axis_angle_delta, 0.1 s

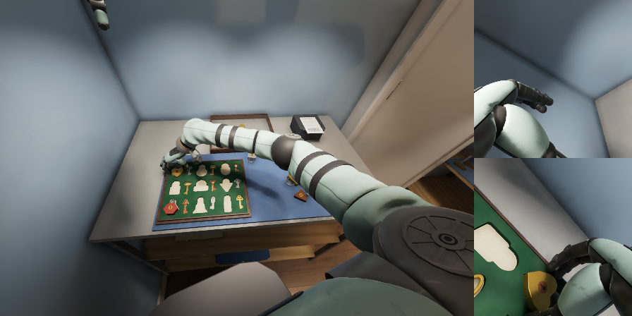R 555 15 34, 0 0 -100, 28 96 0, 53, tips 13 7 104, 20 72 105, 5 73 105. L 479 27 515, 13 15 -98, -98 -10 -15, 81, tips 13 10 103, 18 -89 104, 3 -90 105. Base. Head -22 45. Camera 109 -32 565, 60 -27 -75, -38 -93 3

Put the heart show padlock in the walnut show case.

right position: 0.0 0.1 -0.1; rotation: -0.77 0.61 0.20 0.3; gripper: 5.6; thumb: 0.0 0.0 0.0; index: 0.0 0.5 0.0; middle: 0.0 0.2 0.1
left position: 0.0 0.0 0.0; rotation: -0.98 0.20 0.01 0.1
base: 0.0 0.0 0.0
